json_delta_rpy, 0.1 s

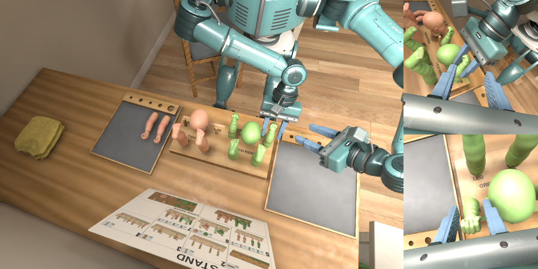R 455 130 117, 46 0 -89, 1 -100 1, 40. L 486 211 220, -47 -73 -50, -83 55 -2, 46. Base. Camera 803 59 755, -39 -21 -90, -32 95 -8

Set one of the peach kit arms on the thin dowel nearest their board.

{"right": {"position": {"x": -2.1, "y": 0.1, "z": 4.1}}}
